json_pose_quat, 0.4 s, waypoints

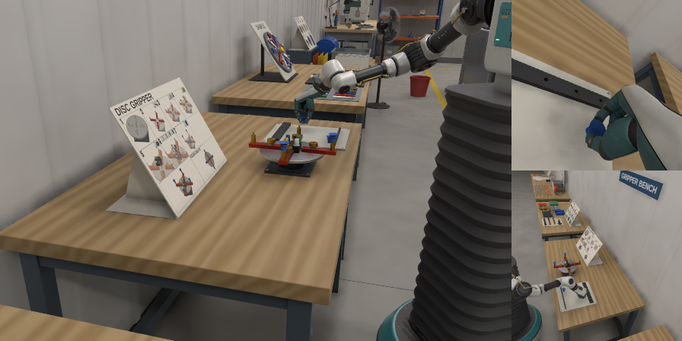R 377 -625 869, 1 -1 -100, 68 -73 1, 2, tips 15 33 124, 16 57 125, 7 44 65, -10 41 58, -21 41 53. Base. Camera 1010 991 1327, -25 -90 -36, -97 26 1
{"arm": {"position": [0.377, -0.625, 0.869], "rotation": [0.004, 0.931, 0.366, 0.003], "gripper": 0.002, "thumb": [0.015, 0.033, 0.124], "index": [0.016, 0.057, 0.125], "middle": [0.007, 0.044, 0.065], "ring": [-0.010, 0.041, 0.058], "little": [-0.021, 0.041, 0.053]}, "base": [0.000, 0.000, 0.000]}

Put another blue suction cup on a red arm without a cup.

{"arm": {"position": [0.383, -0.618, 0.890], "rotation": [0.003, 0.931, 0.366, -0.001], "gripper": 0.000, "thumb": [0.016, 0.043, 0.121], "index": [0.018, 0.048, 0.122], "middle": [0.007, 0.045, 0.063], "ring": [-0.011, 0.042, 0.056], "little": [-0.021, 0.041, 0.051]}}
